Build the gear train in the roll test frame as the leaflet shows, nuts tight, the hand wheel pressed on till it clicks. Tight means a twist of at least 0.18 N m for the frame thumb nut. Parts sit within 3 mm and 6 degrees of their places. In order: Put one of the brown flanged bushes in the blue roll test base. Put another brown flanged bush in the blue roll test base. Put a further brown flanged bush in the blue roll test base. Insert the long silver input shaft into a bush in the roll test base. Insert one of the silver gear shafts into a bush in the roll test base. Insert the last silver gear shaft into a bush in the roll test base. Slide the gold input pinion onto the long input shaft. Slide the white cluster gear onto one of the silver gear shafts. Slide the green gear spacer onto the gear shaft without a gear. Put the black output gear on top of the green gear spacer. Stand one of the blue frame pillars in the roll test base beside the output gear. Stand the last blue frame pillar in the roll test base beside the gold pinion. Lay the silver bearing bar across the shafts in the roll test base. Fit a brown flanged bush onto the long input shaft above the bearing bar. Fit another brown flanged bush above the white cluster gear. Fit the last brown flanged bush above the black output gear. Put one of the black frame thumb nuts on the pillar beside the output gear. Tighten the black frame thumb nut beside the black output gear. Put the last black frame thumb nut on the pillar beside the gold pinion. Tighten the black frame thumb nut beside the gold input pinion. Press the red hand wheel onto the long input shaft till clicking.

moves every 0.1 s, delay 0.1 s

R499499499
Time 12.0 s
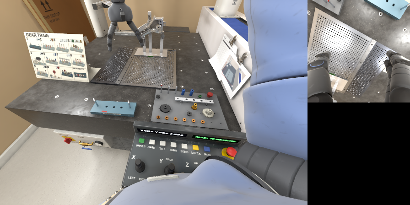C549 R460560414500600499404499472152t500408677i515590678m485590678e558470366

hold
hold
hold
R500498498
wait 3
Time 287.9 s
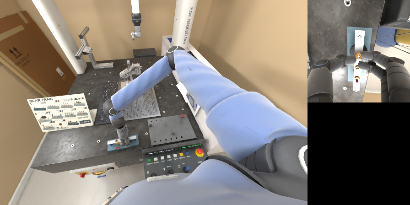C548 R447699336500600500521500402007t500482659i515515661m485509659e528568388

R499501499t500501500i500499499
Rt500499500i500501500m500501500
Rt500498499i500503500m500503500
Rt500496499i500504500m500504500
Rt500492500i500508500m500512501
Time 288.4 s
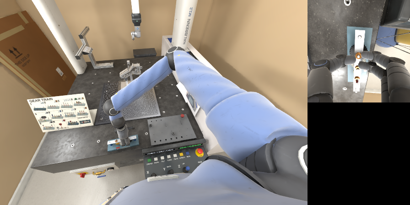C548 R447700336500600500521500402010t500481659i515516661m485510659e528568388

Rt500495500m500511501
Rt500498500
Ri500501499m500504500
hold
hold
hold
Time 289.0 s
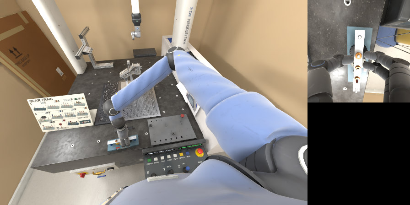C548 R447700336500600500521500402024t500476658i515522660m485522660e528568388

R501486499
R504474502t500498500i500503500m500503500e509479504
R516473512
R529482522t500498500
R538495528500501500500
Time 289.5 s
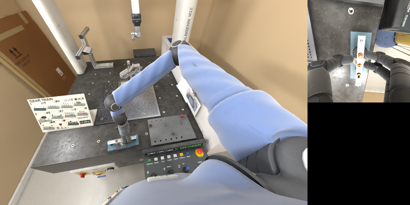C548 R452692340500600500521500402028t500474658i515525660m485525660e533562390

R541505531
R541511531e551500501
R540511532e550499499
R539510531500501500500e550499497
R539511530
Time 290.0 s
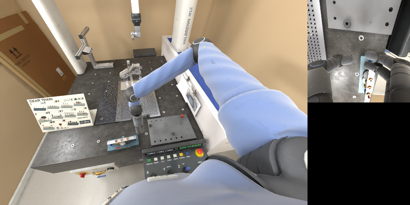C549 R474695356500600500520500402029t500474658i515525660m485525660e559559391

R538511528
R534512525
R525517519501501500500
R516521513e514510496
R507520506
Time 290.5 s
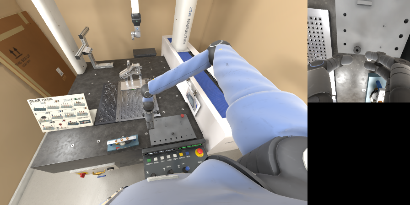C549 R491703370500600500519500402029t500474658i515525660m485525660e580561388

R502515502
R500509499
hold
hold
hold
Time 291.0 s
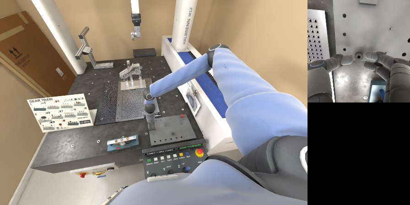C549 R492710371500600500519500402029t500474658i515525660m485525660e581565387

hold
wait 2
R498505498
R497511498
R497513498
R499511499
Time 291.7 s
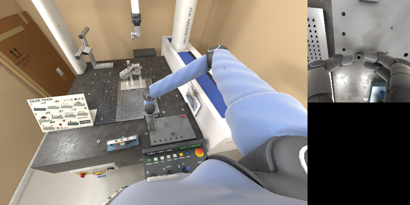C549 R492712371500600500519500402029t500474658i515525660m485525660e580567387

R500506499
hold
R499499499t500505500i500496500m500496500
Rt500506500m500495500
Ri500496500
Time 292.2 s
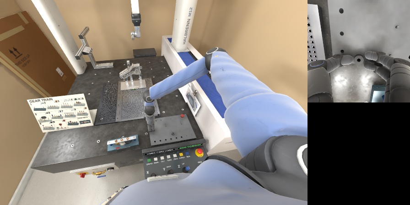C549 R492715371500600500519500402027t500475658i515524660m485524660e580570387

Rt500503500i500496500m500495500
Rt500502500i500496500m500496500
Rt500497500i500501500m500495500
Rt500499500i500499500m500500499
Rt500503498i500498499m500499499
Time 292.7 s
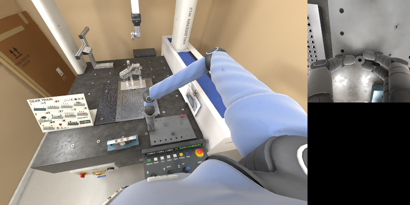C549 R492715371500600500519500402018t500479659i515520660m485518660e580570387

Rt500505498i500496499m500498499
Rt500503498i500498499m500498499
Rt500503499i500496499m500497499
Rm500497499
Rt500504499
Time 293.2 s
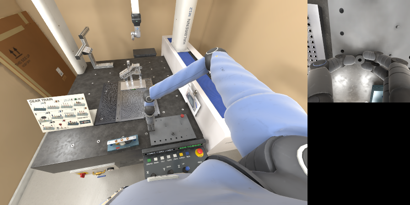C549 R492715371500600500519500402016t500480658i515519659m485517659e580570387

Ri500495499m500497499
Rt500505498m500497499
R499497499i500495498m500496499
R499485498t500505498
R498473497i500494498
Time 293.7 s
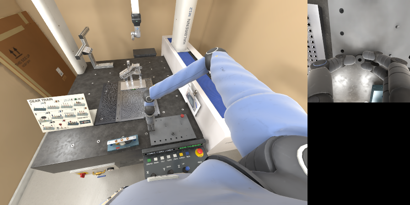C549 R492715371500600500519500402014t500480658i515519660m485516659e580569387

R494467494500497499500t500506498e499479503
R490470488500492499500t500506497i500493497m500496498e490479504
R487479486500487499500t500507497m500495498
R486487486500484500500
R485491485499482500500
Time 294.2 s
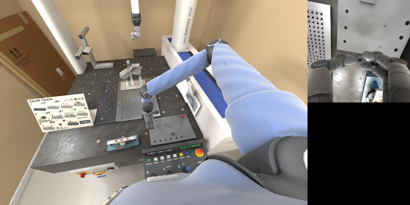C549 R488701367500600501529501404014t500481658i515518660m485515659e577560389

R484491483499481499500
R482491481500482499500
R482491480500482500500
R482491480500482500500e477493502
R483491482500482500500t500507497i500494498e478492502
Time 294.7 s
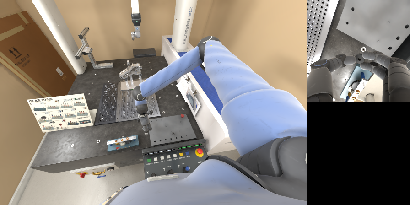C549 R479697359500600500559500419011t500482658i515517659m485514659e566557390

R482490482500482500500t500507496m500496498e477493501
R482491481500482500500e479496501
R482490482500482500500e478493502
R483492481499481500500
R482491482500481500500
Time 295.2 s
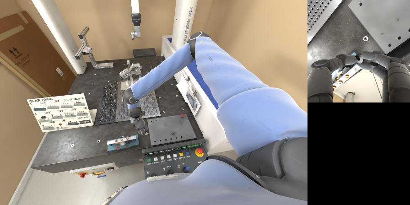C549 R470693349500600500583500444011t500482659i515516659m485514659e552553391

R483492483500482500500
R487494486500483500500
R490497489500484500500
R490504489500489500500
R489511488500494500500
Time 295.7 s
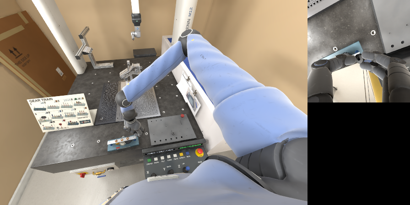C548 R463690342500600500596500474011t500482659i515516659m485514659e542550391

R492515491
R496514496500499500500
R499509498
Re501501500
hold
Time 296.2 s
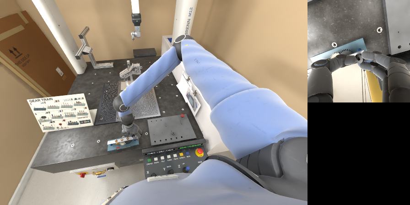C549 R460696339500600500598500479011t500482659i515516659m485513659e537556390

hold
Rt500508495i500496499m500497499
hold
hold
R500487498
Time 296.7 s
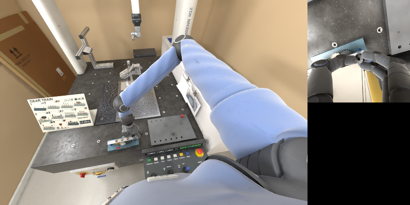C548 R460697339500600500598500479011t500482659i515516659m485514659e536556390

R503475500500501500500
R512474507501504501500
R524484516502507503500
R535498522503509504500e556498502
R540511526503510505500e563506500
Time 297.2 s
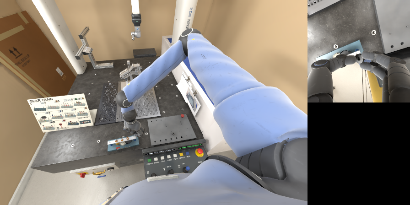C548 R465688343498600501597502474011t500482659i515516660m485514659e546550391

R541517527502511505500e569513497
R541516527502512505500e571513493
R541518526503512506500e572515488
R539516526503511506500
R536516523502511506500
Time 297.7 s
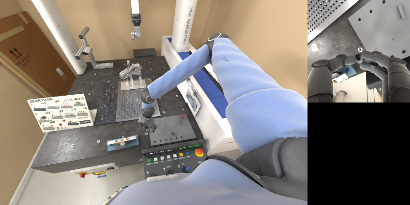C549 R486696357489599507589513455011t500482659i515516660m485514659e580555388

R529515519502510506500e564525478
R521519514502506504500e550530480
R515523509e530527485
R507521505
R501517502
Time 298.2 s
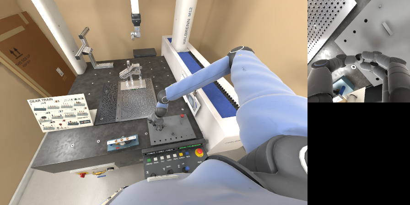C548 R501707367483598511581520444011t500482659i515516660m485514659e605566379

R500509499
R500502498
hold
hold
hold
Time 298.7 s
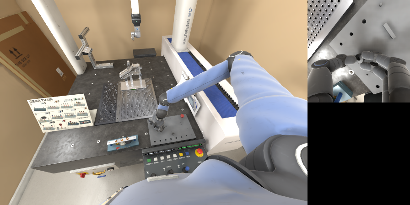C549 R502712368483598512581521444011t500482659i515516660m485514659e607570378

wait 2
R499499499
R499500499
R499501498
R499501498t500508494i500496499m500497499
R500501499
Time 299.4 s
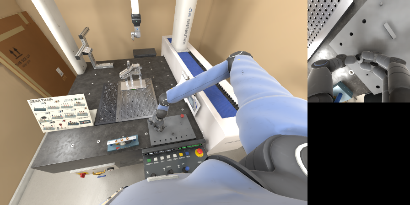C549 R502713368483598512581521444011t500482659i515516660m485514659e606571379

R500501499
hold
R499499499
R499499499
hold
hold
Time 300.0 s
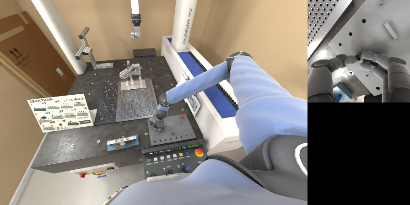C549 R502714368483598512581521444011t500482658i515517660m485514659e606571378

Rt500504497i500498500m500498500
Rt500499500i500499500m500499500
Rt500498500i500501500m500501500
Rt500497500i500503500m500503500
Rt500496500i500505500m500505500
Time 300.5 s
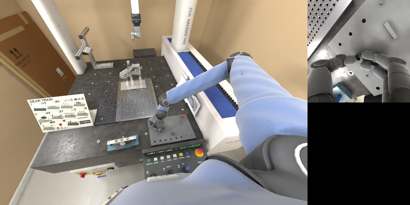C549 R502714368483598512581521444013t500480659i515517660m485514659e606571378

Rt500493500i500509500m500510500
Rt500494500i500507500m500509500
hold
Rm500503501
hold
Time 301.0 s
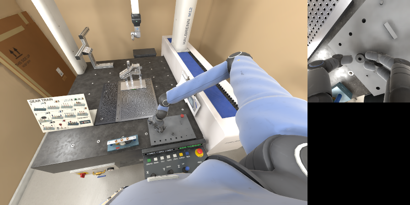C549 R502714368483598512581521444031t500473659i515526660m485525660e606571378

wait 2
R500498498499500498500
R501497497497501495500
R501496497495501492500
R501495497493500490500
R500494498493500490500
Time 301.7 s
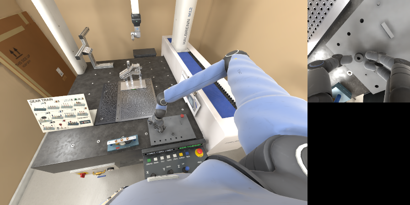C548 R502713367489599508581514443031t500473659i515526660m485526660e601570381

R500493499495500492500
R500495499497500495500
R500497499
hold
hold
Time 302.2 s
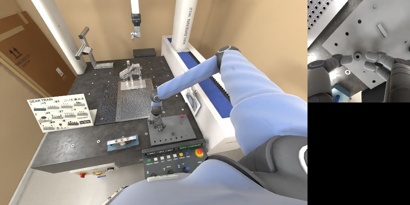C549 R503711367499600500582500443031t500473659i515526660m485526660e593566384

hold
hold
hold
hold
R498504499t500501500i500499500m500499500
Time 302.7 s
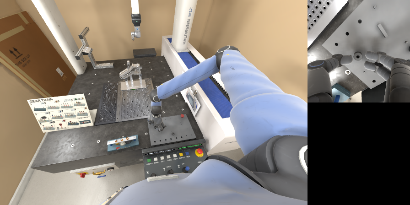C549 R503711367500600500582500443031t500473659i515526660m485526660e592566384

R496509500
R497511500
R498509500e496506500
R499505499
hold
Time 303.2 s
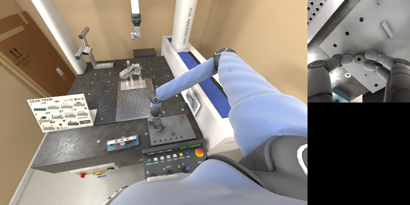C549 R502715367500600500582500443029t500473659i515525660m485525660e590569385

R500500499t500504500i500496500m500496500
hold
Rt500504500i500496500m500496500
Rt500503501i500496501m500496501
Ri500496501m500496501
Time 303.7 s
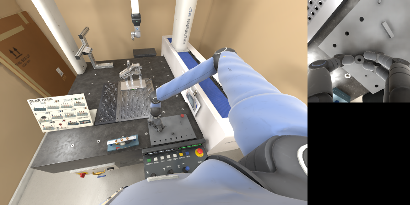C548 R502715367500600500582500443022t500477658i515521659m485521659e590569385

Rt500498501i500501501m500496501
Rt500498500m500495500
Rm500495500
Rm500495500
Rt500502500i500499500m500501500
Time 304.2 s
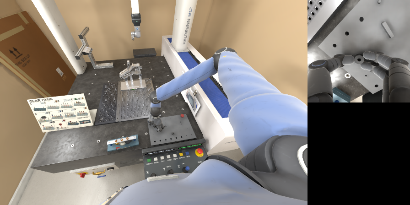C548 R502715367500600500582500443018t500477658i515520660m485515660e590569385

Rt500504498i500498499m500500499
Rt500506498i500496499m500498499
Rt500506498i500495499m500497499
Ri500495499m500496499
Ri500494499
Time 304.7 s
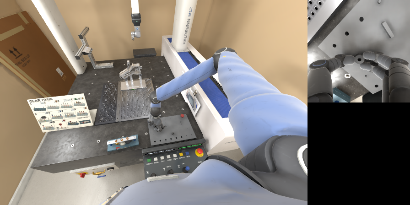C549 R502715367500600500582500443014t500480658i515520659m485513659e590569385

Rt500505498
Rm500496498
R499499499
R499496499
R499494499
R499492499
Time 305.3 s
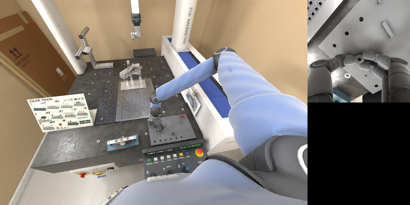C549 R502715367500600500582500443013t500480658i515519660m485512659e590568385

R499493499
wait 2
R500499499
hold
Ri500494497m500497499
hold
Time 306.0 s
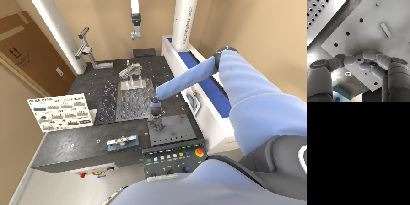C549 R502713367500600500582500443013t500480658i515519660m485512659e590567385

hold
R499486499
R497473497500499499500
R489466491500497499500
R479466485500495500500e482479506
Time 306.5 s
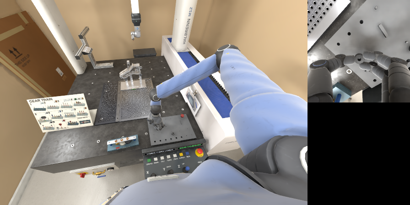C549 R502708367500600500582500443013t500480658i515519660m485512659e591564385

R469473478500492500500
R461481473500489499500
R458487470500489499500
R457487470500489499500
R458487470500488500500e450496505
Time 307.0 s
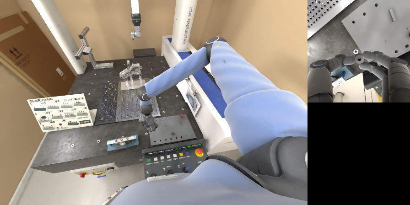C549 R485695356500600500590500456013t500480658i515519660m485512659e572558389

R459487470500488500500e452495504
R462488472499489500500e455496501
R466492476499490500500
R473502482500492500500
R481511486
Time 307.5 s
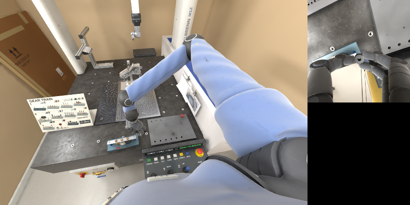C548 R465689342500600500597500476013t500480658i515519660m485512659e546556391

R490516492
R496514496
R499508498
hold
hold
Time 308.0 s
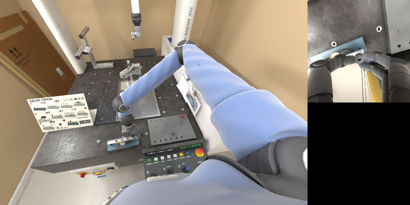C549 R460696338501600500598499479013t500480658i515519660m485512659e539562390

Ri500493496
hold
hold
hold
R500500499
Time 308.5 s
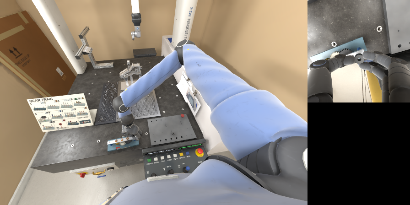C548 R460696338500600500598500479013t500480658i515518659m485512659e539562390

R500502499
R500503499
R500502499
hold
R499500499
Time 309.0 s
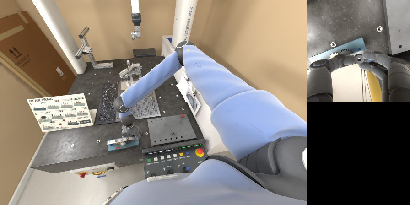C549 R460697339500600500598500479013t500480658i515518659m485512659e540563390

R499501499
hold
R499500498
R499500498
R500501499
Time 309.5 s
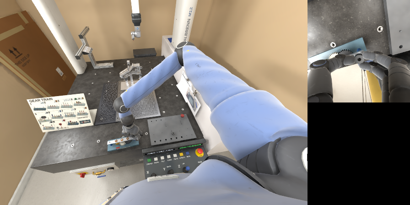C549 R460698339500600500598500479013t500480658i515518659m485512659e539563390

R500502499
R499503499
R499503499
R499502499
hold
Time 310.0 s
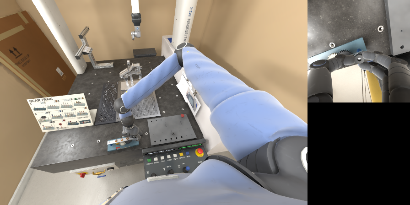C548 R460700339500600500598500479013t500480658i515518659m485512659e539565390

R499499499
hold
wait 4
R499499499500520500500i500494498m500498500
R499499500500541500500t500502499i500497499m500499500
R499500500500549500500t500499500i500500499m500500499
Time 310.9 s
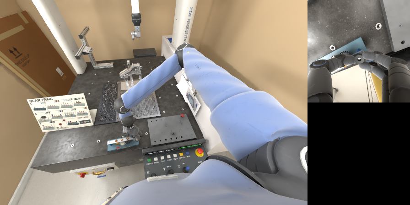C548 R460700339500600500592500460013t500480658i515519659m485512659e540566390

R499500500500549500500i500500499m500500499e507513498
R499500500500549500500
R499500499500549500500i500499500
R500499499500549500500i500499500m500499500
R500499499500548500500t500501500e507511498
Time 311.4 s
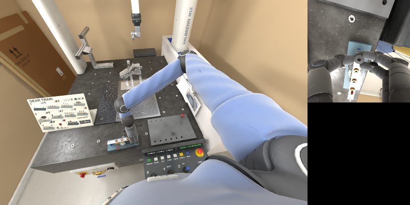C548 R460700339500600500524500403016t500478658i515520659m485513659e545573389

R500499499500549500500t500498499i500503500m500503500
R500499499500549499500t500497499i500504500m500504500
R501500498500549499500m500504500e507512498
R500499498500524500500i500499500
R499499498501484500500t500501500i500498500m500503500
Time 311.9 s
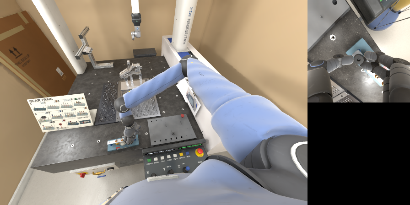C549 R460700339500600500442500419023t500475658i515523659m485517659e548580388

R498499499501459500500
R498499499500452500500m500504500e496488502
R499499499500451500500t500501501
R500499499500451500500
R500499498500451500500i500501501e497488502
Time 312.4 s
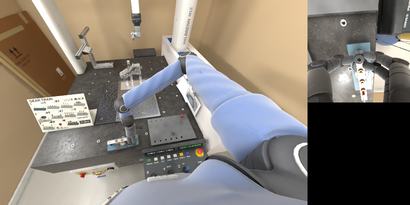C548 R460700339500600500513500401022t500476658i515521659m485521659e545575389

R499499498500452500500
R499499499500452500500m500501501
R499499499500451500500t500501500e495487501
R499499498501451500500t500505498i500497499m500497499
R499499498501460500500t500501500i500499500m500499500
